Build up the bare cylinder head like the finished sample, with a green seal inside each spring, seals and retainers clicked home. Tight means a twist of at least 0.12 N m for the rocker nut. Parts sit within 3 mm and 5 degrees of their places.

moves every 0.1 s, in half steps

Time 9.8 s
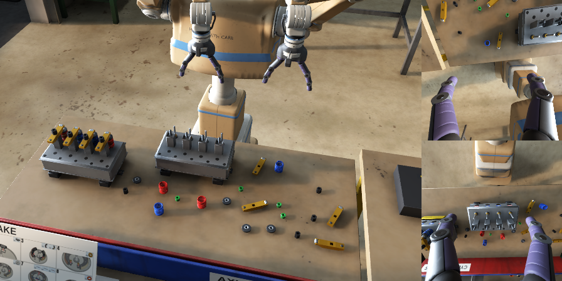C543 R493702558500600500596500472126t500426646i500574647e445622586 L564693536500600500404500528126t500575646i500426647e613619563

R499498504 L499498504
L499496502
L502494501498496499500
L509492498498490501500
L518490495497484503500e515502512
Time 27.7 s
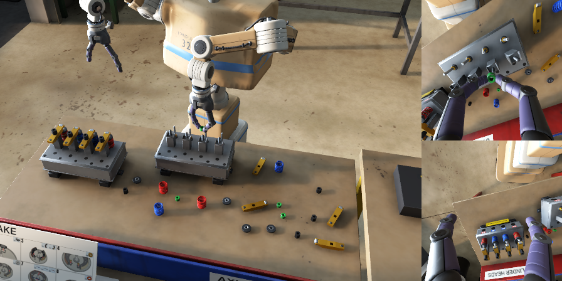C543 R400708588500600500588500453126t500426646i500574647e383635639 L491731526500600500580500441011t500514646i500486646e543643525

L446520570499484502500
L462532556t500494498i500508498
L478534535t500497499i500505499
L491524518t500498499i500504499
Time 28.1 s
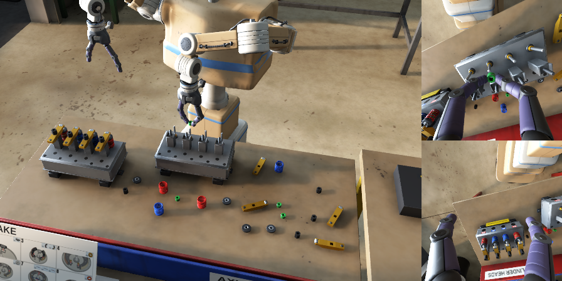C543 R399708588500600500588500453126t500426646i500574647e383635639 L482736537500600499585499447011t500514646i500486646e532647527

L498510506
hold
hold
hold
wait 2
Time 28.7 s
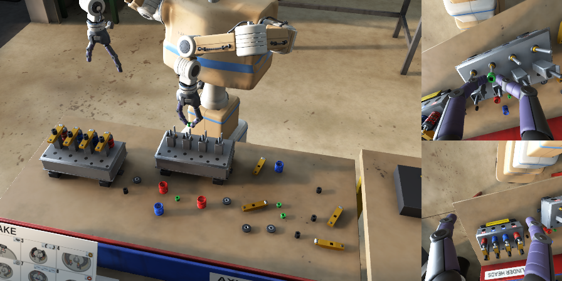C543 R400708588500600500588500453126t500426646i500574647e383635639 L481739538500600500584500446012t500515646i500486646e531648527

L504498501
hold
L504498501
hold
hold
L504498501
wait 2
L504502499
L504506499
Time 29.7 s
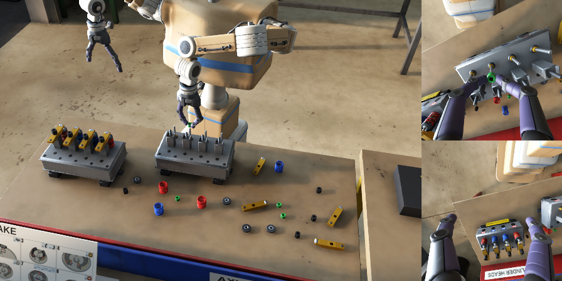C543 R400708588500600500588500453126t500426646i500574647e383635639 L482739538500600500584500446012t500515646i500486646e531648527

L502510499
L502514501
L502526501
L504538501
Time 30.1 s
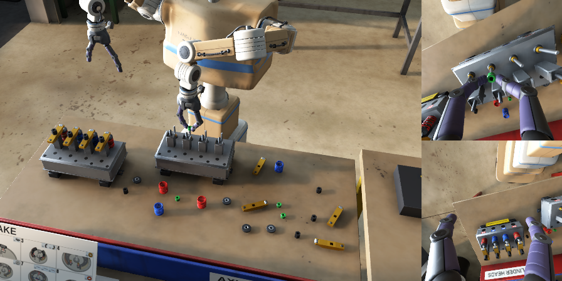C543 R400708588500600500588500453126t500426646i500574647e383635639 L482744538500600500584500446012t500515646i500486646e530651526

L504544501
L504542501
L504530501
L502514501
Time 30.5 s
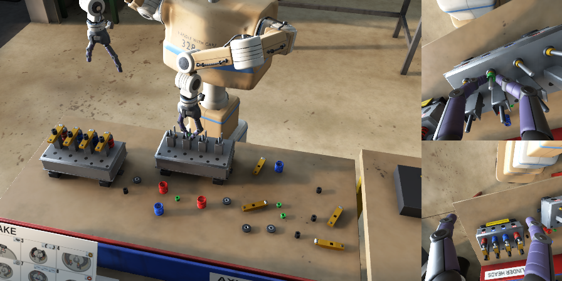C543 R400708588500600500588500453126t500426646i500574647e383635639 L482752538500600500584500446012t500515646i500486646e529657525

L502504501
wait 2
Li500504499
Lt500499500i500501500
Lt500501500i500499500
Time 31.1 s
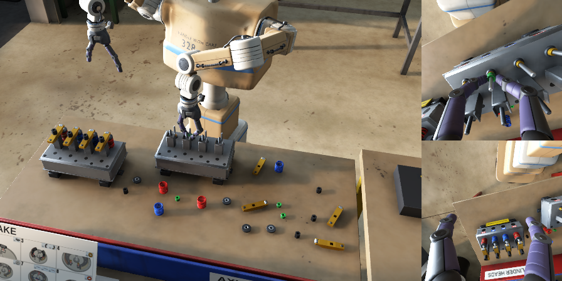C543 R400708588500600500588500453126t500426646i500574647e383635639 L482752538500600500584500446012t500515646i500485647e528657525

Lt500503500i500497500
Lt500505500i500495500
Li500496500
hold
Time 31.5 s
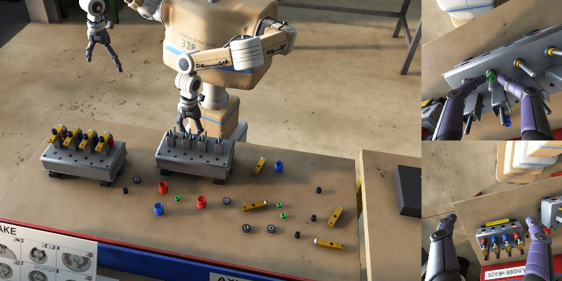C543 R400708588500600500588500453126t500426646i500574647e383635639 L482752538500600500584500446021t500519646i500481647e528657525

hold
L503496503
L503490503
L503482503
L503478503
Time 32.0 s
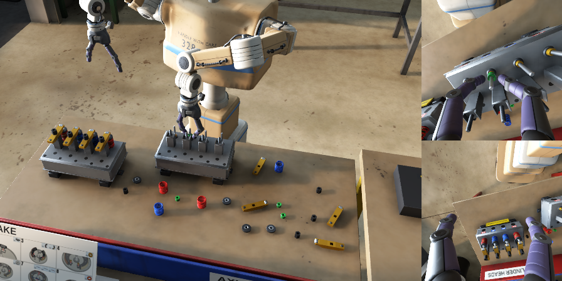C543 R400708588500600500588500453126t500426646i500574647e383635639 L482751538500600500584500446023t500520646i500480647e529656525

L504482501
L504488501
hold
hold
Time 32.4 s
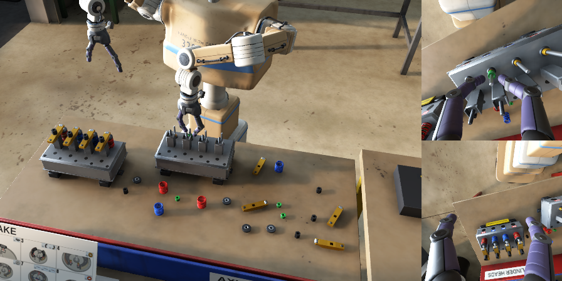C543 R400708588500600500588500453126t500426646i500574647e383635639 L482748538500600500584500446023t500520646i500480647e529655525

hold
Lt500495500i500505500
hold
Lt500495500i500505500
Lt500495500i500505500
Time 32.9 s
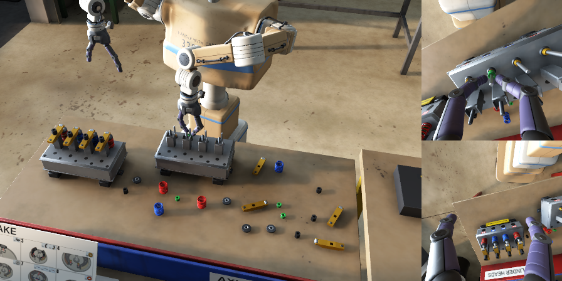C543 R400708588500600500588500453126t500426646i500574647e383635639 L482749538500600500584500446014t500515646i500485647e529655525

Lt500495500i500505500
Lt500495500i500505500
Lt500495500i500506500
Lt500500499i500506500
Lt500496498i500506497
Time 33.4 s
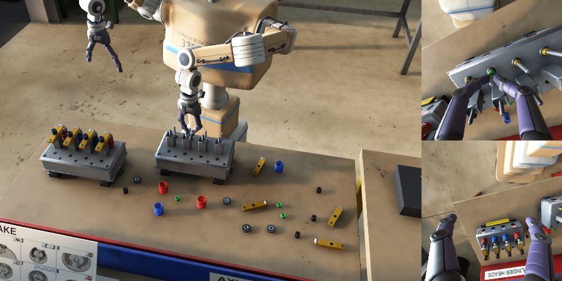C543 R400708588500600500588500453126t500426646i500574647e383635639 L482748538500600500584500446004t500510647i500490648e529655525

Lt500492496i500512494
Lt500488495i500516492
Li500515492
L504500501t500489495i500516492
L504506501
L504510501
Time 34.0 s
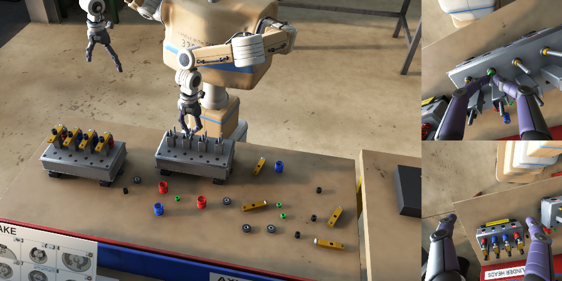C543 R400708588500600500588500453126t500426646i500574647e383635639 L482749538500600500584500446001t500509645i500491646e529655525

L504516501
L504520501
L504522501e491510502
L506522500
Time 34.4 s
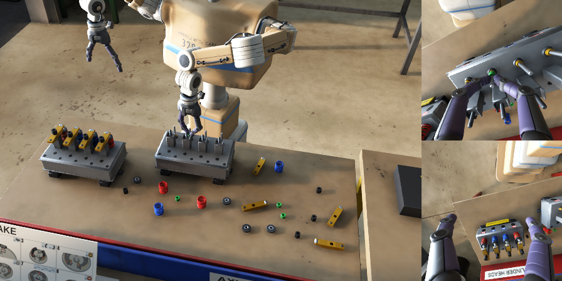C543 R400708588500600500588500453126t500426646i500574647e383635639 L482750538499600499584500446001t500510645i500492644e529656525

L506522500
hold
hold
L506524500
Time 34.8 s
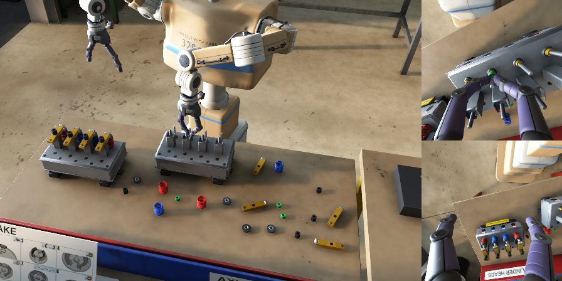C543 R400708588500600500588500453126t500426646i500574647e383635638 L482750538499600499584500446001t500510645i500492644e529655525

L506526500
L504526501
hold
hold
L506504500t500494498i500507498
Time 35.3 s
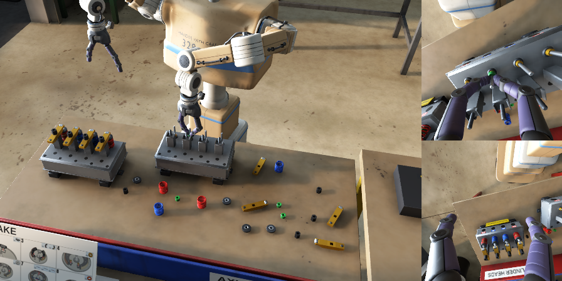C543 R400708588500600500588500453126t500426646i500574647e383635638 L482750538499600500584500446001t500510645i500492644e529656525

L506486500t500499500i500501500
L504472501t500502500i500499500
L506460502500500500500t500505500i500498499
L509444498t500511500i500491500
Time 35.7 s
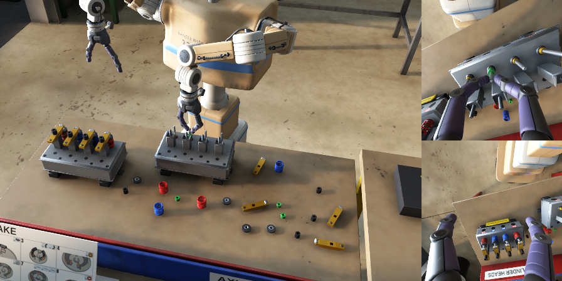C543 R399708588500600500588500453126t500426646i500574647e383635639 L482746538500600500584500446007t500512645i500489645e530653526

L513430489t500511501i500488501
L528428466i500489501
L546440444t500503500i500495501
L561464428e564476486
